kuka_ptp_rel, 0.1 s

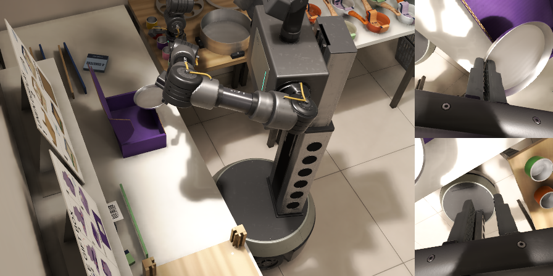R joints 119 33 -115 133 -68 13 7, 406 -226 187, -1 -1 -100, -1 -100 1, 28. L joints 107 -3 -105 108 -66 -2 74, 454 -53 154, 21 -15 -97, 77 -58 25, 4. Torso joints 713. Base. Camera 580 1294 1675, -13 -60 -79, -99 14 6

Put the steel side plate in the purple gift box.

R: PTP_REL {A1 0.01, A2 0.13, A3 -0.02, A4 0.07, A5 0.00, A6 -0.04, A7 -0.05}
L: PTP_REL {A1 -0.87, A2 2.25, A3 -1.08, A4 -1.87, A5 0.81, A6 0.12, A7 -4.15}
L: GRIP(0.0)
